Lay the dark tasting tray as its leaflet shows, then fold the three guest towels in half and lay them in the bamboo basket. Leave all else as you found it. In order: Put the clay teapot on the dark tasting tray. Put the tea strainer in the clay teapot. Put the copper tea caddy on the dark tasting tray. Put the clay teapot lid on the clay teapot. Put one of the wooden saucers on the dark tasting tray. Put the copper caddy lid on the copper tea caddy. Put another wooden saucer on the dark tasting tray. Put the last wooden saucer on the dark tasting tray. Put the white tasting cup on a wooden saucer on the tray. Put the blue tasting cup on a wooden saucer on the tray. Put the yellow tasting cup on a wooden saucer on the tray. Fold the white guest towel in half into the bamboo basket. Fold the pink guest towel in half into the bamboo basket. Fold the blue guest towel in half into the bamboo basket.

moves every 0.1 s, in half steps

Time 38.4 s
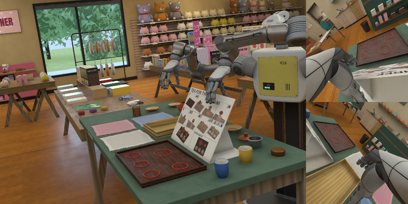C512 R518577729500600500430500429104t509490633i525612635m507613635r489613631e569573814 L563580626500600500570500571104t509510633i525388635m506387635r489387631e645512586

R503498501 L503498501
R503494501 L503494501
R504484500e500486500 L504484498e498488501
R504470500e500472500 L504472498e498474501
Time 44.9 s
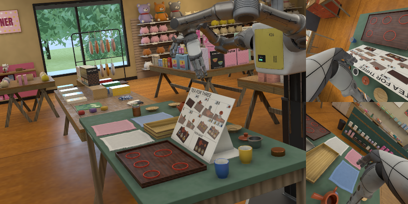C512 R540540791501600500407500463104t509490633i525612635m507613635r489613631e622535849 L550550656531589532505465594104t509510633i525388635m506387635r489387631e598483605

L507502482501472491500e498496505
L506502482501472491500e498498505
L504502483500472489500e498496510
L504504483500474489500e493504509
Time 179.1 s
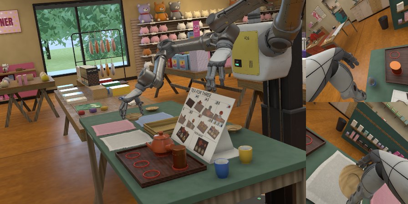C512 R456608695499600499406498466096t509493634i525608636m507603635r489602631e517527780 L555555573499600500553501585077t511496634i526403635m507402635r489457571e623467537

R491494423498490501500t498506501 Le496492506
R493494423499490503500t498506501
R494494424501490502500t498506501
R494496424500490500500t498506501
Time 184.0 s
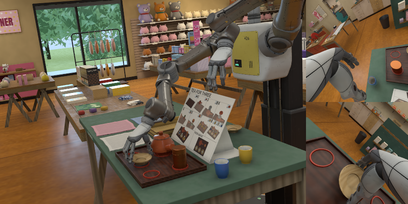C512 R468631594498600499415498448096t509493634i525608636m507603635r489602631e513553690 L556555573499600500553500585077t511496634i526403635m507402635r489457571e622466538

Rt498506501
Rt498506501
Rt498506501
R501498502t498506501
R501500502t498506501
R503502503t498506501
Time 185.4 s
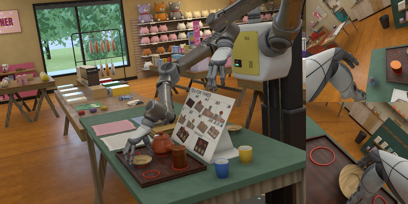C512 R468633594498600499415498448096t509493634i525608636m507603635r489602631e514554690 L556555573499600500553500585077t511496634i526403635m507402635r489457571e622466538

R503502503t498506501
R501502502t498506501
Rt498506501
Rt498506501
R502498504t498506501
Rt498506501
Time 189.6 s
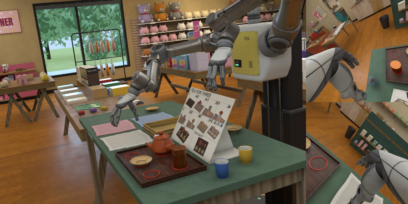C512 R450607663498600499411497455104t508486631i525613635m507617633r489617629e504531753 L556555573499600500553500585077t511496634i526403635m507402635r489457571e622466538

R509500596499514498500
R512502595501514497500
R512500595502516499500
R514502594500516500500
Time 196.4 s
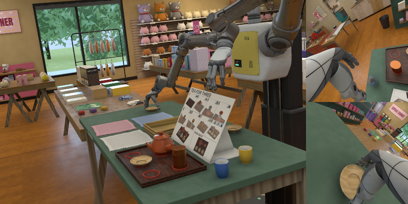C512 R480636846498600501429498570104t508485631i524608636m507616634r489618629e555520814 L556555574499600500553501585077t511496634i526403635m507402635r489457571e622466538

Rt501506502m500495501r500495502
Rt501506502i501507498m500494501r500494501
Rm500495500r500495501
Rm500495500r500495500
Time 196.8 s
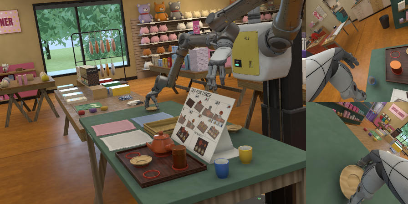C512 R480636846498600501429498570101t509491633i525606637m507610635r489612631e555520814 L556555574499600500553501585077t511496634i526403635m507402635r489457571e622466538

Rt500502501m500495500r500495500
Rt501505500i500503499m500495500r500495500
Rt501506500m500495500r500495500
Rt500501500i500502499m500499500r500498500
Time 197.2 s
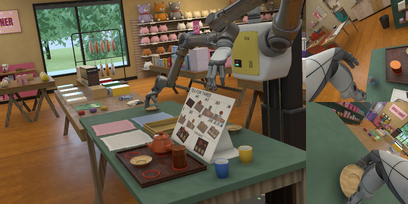C512 R480636846498600501429498570098t509494633i525610636m506606635r489605631e555520814 L556555574499600500553501585077t511496634i526403635m507402635r489457571e622466538

Rt499504501i500499500m500497500r500499500
Rt499506502i500498500
Rt500508502i500499500m500496500r500499500
Rt500507501
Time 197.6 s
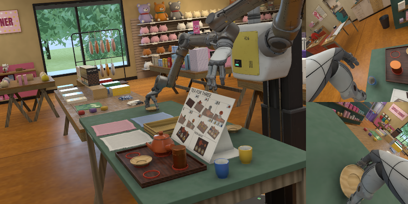C512 R480636846498600501429498570095t509494634i525605637m506605635r489604631e555520814 L556555574499600500553501585077t511496634i526403635m507402635r489457571e622466538

Rt500507501i500502499
Rt499507501
R502488499t499507501
R502470499t499507501
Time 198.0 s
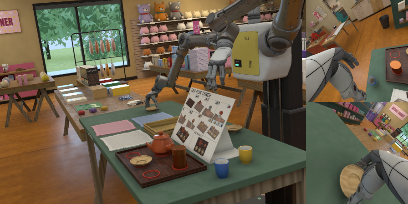C512 R480635846498600501429498570095t509494634i524605637m506605635r489603631e555519814 L556555574499600500553501585077t511496634i526403635m507402635r489457571e622466538

R502450495500498500500t499507501
R502434484500496500500t499507501
R498434466500492500500t499507501
R493452444500486500500t499507501
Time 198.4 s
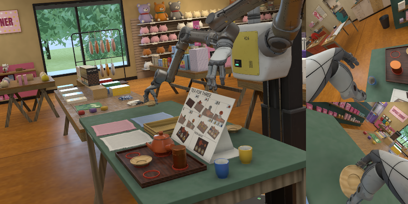C512 R479623842498600501426498568095t509494634i524605637m506605635r489603631e558508814 L556555574499600500553501585077t511496634i526403635m507402635r489457571e622466538

R489474429500482500500t499507501
R487488423499480498500t499507501
R486494421497480499500t499507501
R488494420498480501500t499507501
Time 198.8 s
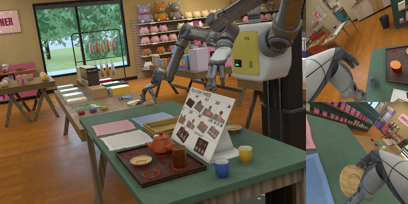C512 R476620826498600501418498557095t509494634i524605637m506605635r489603631e558505813 L556555574499600500553501585077t511496634i526403635m507402635r489457571e622466538

R488492420500480500500t499506501
R487492419500480500500t498506501
R487494419498480501500t498507501
R488494420498480501500t498507501e484506494
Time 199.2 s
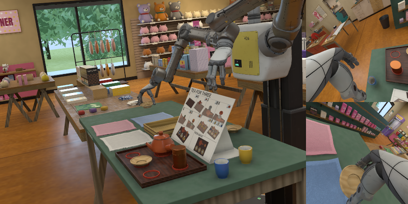C512 R472619809498600501410498544095t509494634i524605637m506605635r489603631e556506813 L556555574499600500553501585077t511496634i526403635m507402635r489457571e622466538

R488492420500480500500t498507501e481504491
R486492421500480500500t498507501
R488494420498480501500t498507501
R488494420498480501500t498507501
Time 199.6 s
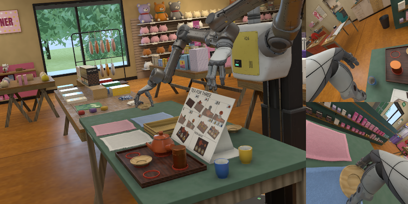C512 R469618792498600500405498530095t509494634i524605637m506605635r489603631e553507811 L556555574499600500553501585077t511496634i526403635m507402635r489457571e622466538

R488492422500480500500t498507501
R488494420500480500500t498507501i501503499
R488494420500480500500t498507501
R490494420500482500500t498507501
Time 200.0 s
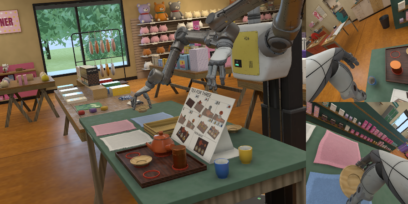C512 R465617775498600500401498515095t509494634i525605637m506605635r489603631e549511809 L556555574499600500553501585077t511496634i526403635m507402635r489457571e622466538

R491494419498482501500t498507501
R491496419498484501500t498507501i500503499
R494496420500484500500t498507501
R494496420500484500500t498507501
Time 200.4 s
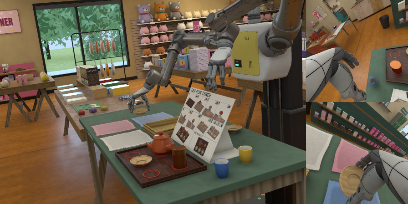C512 R463617758498600500400498503095t509494634i525605637m506605635r489603631e543515806 L556555574499600500553501585077t511496634i526403635m507402635r489457571e622466538

R494496420500484500500t498507501
R494498420500486500500t498507501e461520471
R496498419500486500500t498507501
R493496418500486500500t498507501
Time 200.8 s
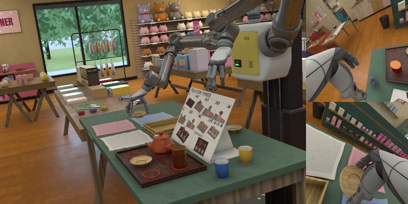C512 R461617741498600500400498492095t509494634i525605637m506605635r489603631e536519801 L556555574499600500553501585077t511496634i526403635m507402635r489457571e622466538

R494498420500484500500t498507501
R494496420499484503500t498507501
R496496419499486503500t497507501
R496496419500486500500t497507501e460516458
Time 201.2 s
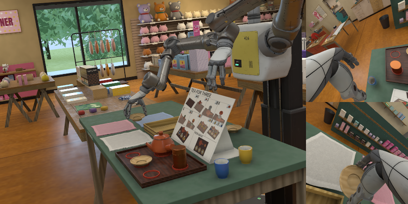C512 R459617725498600499402498481095t509494634i525605637m506605635r489603631e528524794 L556555574499600500553501585077t511496634i526403635m507402635r489457571e622466538

R494498420500484500500t497507501e458516453
R493498418500484500500t497507501e460514452
R494496420500486500500t497507501
R494496420500486500500t497507501
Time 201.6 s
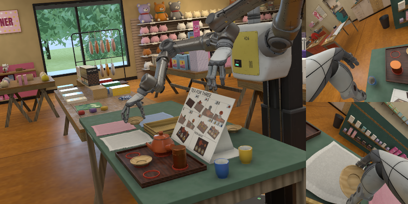C512 R457617706499600499405498469095t509494634i525605637m506605635r489603631e520527785 L556555574499600500553501585077t511496634i526403635m507402635r489457571e622466538

R494496420498484501500t497507501
R497498421498484501500t497507501
R495496422501486502500t497507501
R494496420501486502500t497507501
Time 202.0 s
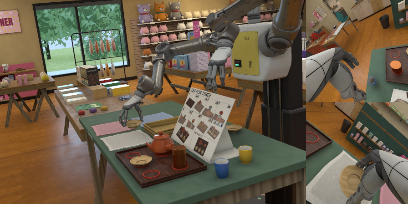C512 R455617689499600499409498459095t509494634i525605637m506605635r489603631e513531774 L556555574499600500553501585077t511496634i526403635m507402635r489457571e622466538

R494498420498486501500t497507501e469508437
R494498420498486501500t497507501
R494496420501484502500t497507501
R495498422500484500500t497507501
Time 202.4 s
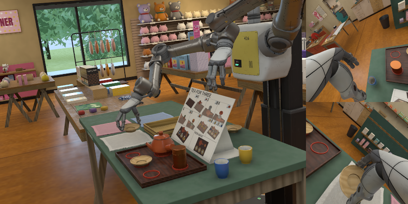C512 R453617671499600499414498449095t509494634i525605637m506605635r489603631e507532761 L556555574499600500553501585077t511496634i526403635m507402635r489457571e622466538

R497496421498486501500t497507501
R498496420499488503500t497507501
R503498420501490502500t497507501e482504427
R507500421500490500500t497507501
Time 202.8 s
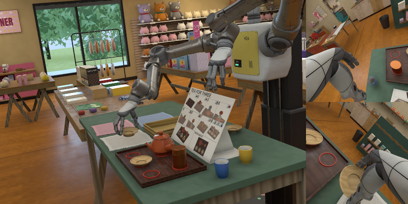C512 R453617654499600499419498441095t509494634i525605637m506605635r489603631e503533747 L556555574499600500553501585077t511496634i526403635m507402635r489457571e622466538

R510498422498492501500t497507501m501495500
R514500422498492501500t497507501
R516502421t497507501
R515502424501494502500t497507501e497512423
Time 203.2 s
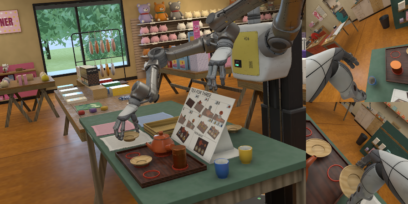C512 R455618636499600498423498436095t509494634i525605637m507605635r489603631e501536733 L556555573499600500553501585077t511496634i526403635m507402635r489457571e622466538

R515512428501494502500t497507501e502512428
R514528435498494501500t497507501i500503499
R512540456t497507501
R505536481t497507501
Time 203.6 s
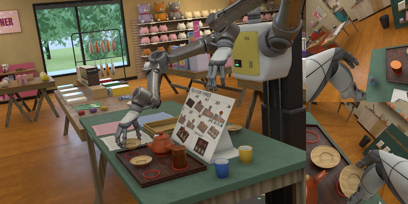C512 R457624622499600499425499433095t509494634i525605637m507605635r489603631e502541720 L556555573499600500553500585077t511496634i526403635m507402635r489457571e622466538

R502526499t497507501
Rt497507501
Rt497507501
Rt497507501
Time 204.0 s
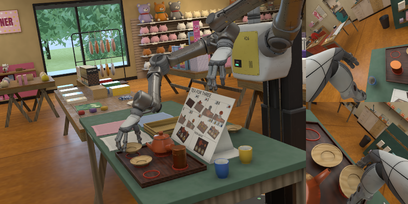C512 R457627622499600498425498434095t509494634i525605637m507605635r489603631e503544719 L556555573499600500553501585077t511496634i526403635m507402635r489457571e622466538

Rt497507501m499496501
Rt497507501
Rt497507501
R500498504t497506501m500495500
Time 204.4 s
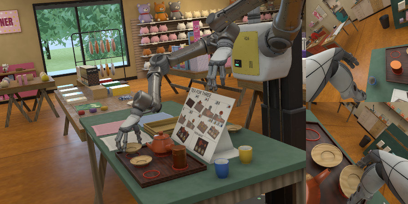C512 R457627622499600498425498434095t509494634i525605637m507606636r489603631e503544719 L556555573499600500553500585077t511496634i526403635m507402635r489457571e622466538

Rt497506501
R502498504t497506501
Rt497507501
Rt497507501
Rt497507501
R502500504t497507501
R502504504497500499500t497507501
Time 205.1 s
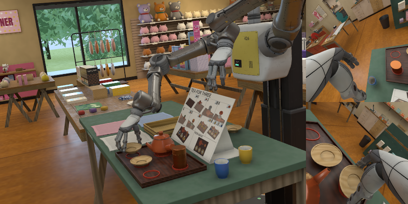C512 R457628622499600498425498434095t509494634i525605637m507605636r489603631e503544719 L556555573499600500553500585077t511496634i526403635m507402635r489457571e622466538

R502508504494500496500t497507501
R502512504491500495500t497507501
R500510504492500497500t497507501
R500506504t497507501
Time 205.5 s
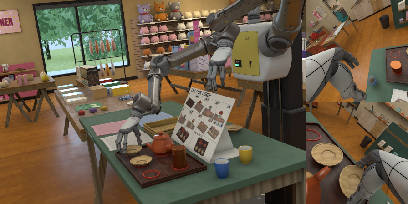C512 R457630622502600493425497434095t509494634i525605637m507605636r489603631e504547721 L556555573499600500553500585077t511496634i526403635m507402635r489457571e622466538

R502500504497500499500t497507501
Rt497507501
R503498501t497507501
Rt497507501
Rt497507501
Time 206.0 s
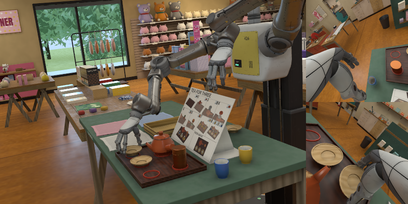C512 R457631623502600492425497434095t509494634i525605637m507605636r489603631e504547721 L556555573499600500553500585077t511496634i526403635m507402635r489457571e622466538

Rt497507501
Rt497507501
R503500501t497507501
R503502501t497507501
R502502504t497507501
R502502504t497507501
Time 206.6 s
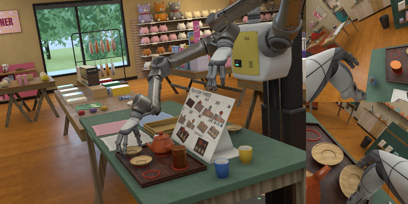C512 R457631623502600492425497434095t509494634i525605637m507605636r489603631e504548721 L556555573499600500553500585077t511496634i526403635m507402635r489457571e622466538

R501502502t497507501
R503502501t496507501
R501502502t496507501
R502502504t496507501
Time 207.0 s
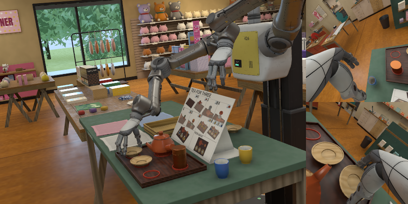C512 R457632622502600492425497434095t509494634i525605637m507605636r489603631e504549721 L556555573499600500553500585077t511496634i526403635m507402635r489457571e622466538

R502502504t496507501
R501502502t496507501
R501502502t496507501
Rt496507501
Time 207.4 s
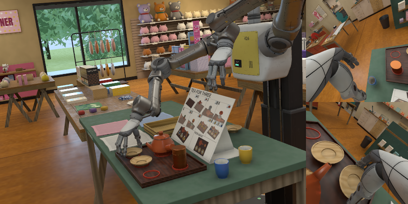C512 R457633623502600492425497434095t509494634i525605637m507605636r489603631e504549720 L556555573499600500553500585077t511496634i526403635m507402635r489457571e622466538

Rt496507501
R503498501t496507501
Rt496507501
Rt496507500
Rt498504500i500502499m500498500
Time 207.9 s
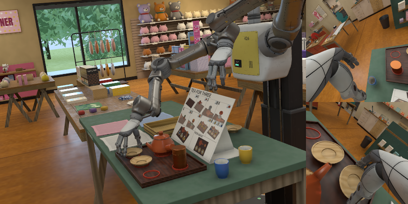C512 R457633622502600492425497434095t509494634i525605637m507605636r489603631e504549720 L556555573499600500553500585077t511496634i526403635m507402635r489457571e622466538

Rt500501500i500501500m500499500
Rt500499500m500501500r500501500
Ri500502499
Rt500499500i500502499m500501500r500502500
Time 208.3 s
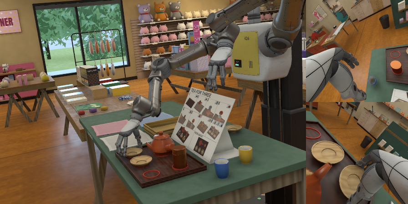C512 R457633622502600492425497434097t509493634i525605637m507606635r489603631e504549720 L556555573499600500553500585077t511496634i526403635m507402635r489457571e622466538

Rt500499500i500503499m500502500r500502500
Rt499496498i500509497m500505500r500505500
Rt499494497i500517493m500509498r500508500
Rt499495498m500508498r500511498
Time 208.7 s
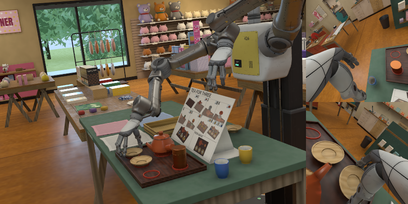C512 R457633622502600492425497434104t509489632i524609636m507611635r489609631e504549720 L556555573499600500553500585077t511496634i526403635m507402635r489457571e622466538

Ri501511495
Ri501505498
Ri501502499
Ri500501499
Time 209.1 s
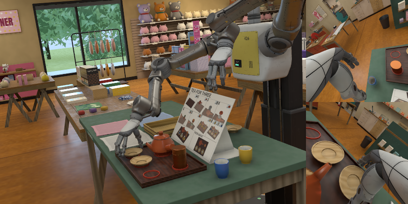C512 R457633622502600492425497434104t508486631i525616634m507616634r489617629e504549720 L556555573499600500553500585077t511496634i526403635m507402635r489457571e622466538

hold
hold
R502476504503500501500
R503452501503500503500e488460498
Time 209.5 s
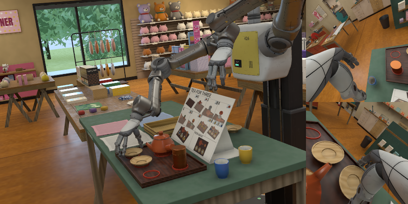C512 R457633623502600493425497434104t508486631i525612635m507616634r489617629e504548721 L556555573499600500553500585077t511496634i526403635m507402635r489457571e622466538

R503430501503500503500e485444500
R504420505506500504500e486438502
R502420521508500503500
R502430540
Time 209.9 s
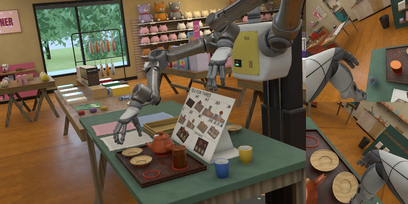C512 R457616624499600497425497434104t508486631i525612635m507616634r489617629e501535724 L556555573499600500553500585077t511496634i526403635m507402635r489457571e622466538

R501452563504500500500
R499470579
R498482588e502472566
R498488588501500497500 Le496502500
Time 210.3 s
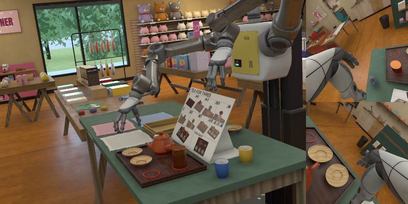C512 R457608639498600499425498434104t508486631i525612635m507616634r489617629e501528738 L556555573499600500553500585077t511496634i526403635m507402635r489457571e622465538

R500490587
R500490587
R499486585
R502488586501498497500
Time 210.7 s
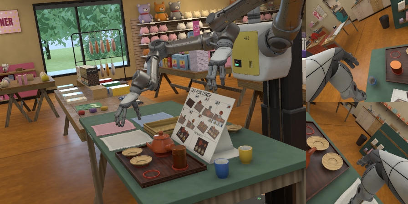C512 R456606658499600499425498434104t508486631i525612635m507616634r489617629e504524754 L556555573499600500553500585077t511496634i526403635m507402635r489457571e622466538

R508490586e520472561
R515490585e523472564
R525492583e528478566
R532494580
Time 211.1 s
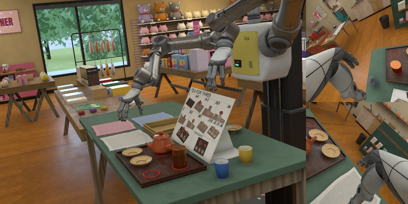C512 R459604676499600499426499433104t508486631i525612635m507616634r489617629e510519769 L556555573499600500553500585077t511496634i526403635m507402635r489457571e622466538

R536494578502498499500
R540496579
R541496576
R539496577499498498500
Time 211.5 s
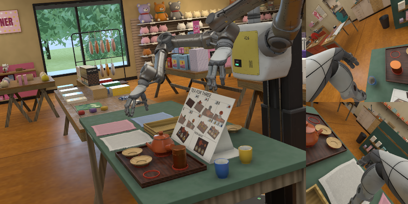C512 R467603693499600500426499432104t508486631i525612635m507616634r489617629e519516784 L556555574499600500553500585077t511496634i526403635m507402635r489457571e622466538

R539494575
R539494577501498497500
R541496576
R540496572
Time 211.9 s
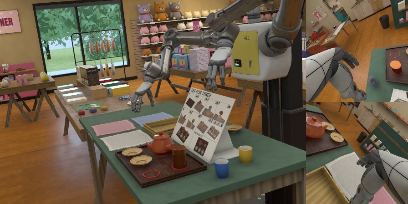C512 R476602709500600499427499431104t508486631i525612635m507616634r489617629e531511796 L556555574499600500553500585077t511496634i526403635m507402635r489457571e622466538

R531498556500498500500
R520498537
R512498517
hold
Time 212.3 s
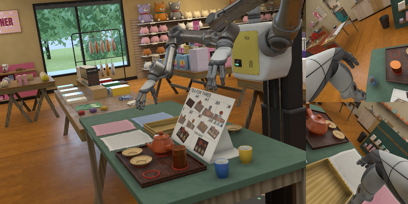C512 R480602718499600499428499431104t508486631i525612635m507616634r489617629e538508802 L556555574499600500553501585077t511496634i526403635m507402635r489457571e622466538

hold
R502498499
hold
hold
